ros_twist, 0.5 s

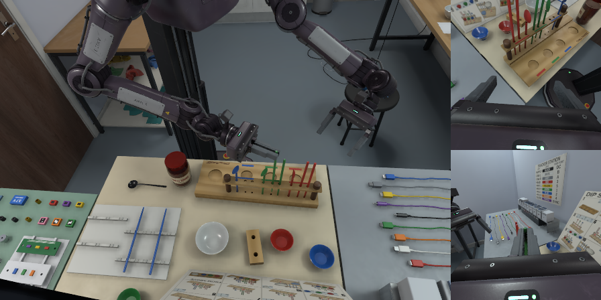R 430 -213 244, 99 10 -8, 10 -99 1, 5. L 542 -8 157, -24 -66 -71, -94 34 0, 110. Base. Camera 623 -640 831, -41 49 -77, 82 57 -9

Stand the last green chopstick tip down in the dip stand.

right_twist: {linear: {x: -0.001, y: 0.001, z: -0.021}, angular: {x: 0.00, y: 0.00, z: 0.00}}
right_gripper: {position: 0.000}
left_twist: {linear: {x: 0.000, y: 0.000, z: 0.000}, angular: {x: 0.00, y: 0.00, z: 0.00}}
left_gripper: {position: 0.110}
cmd_vel: {linear: {x: 0.000, y: 0.000}, angular: {z: 0.000}}
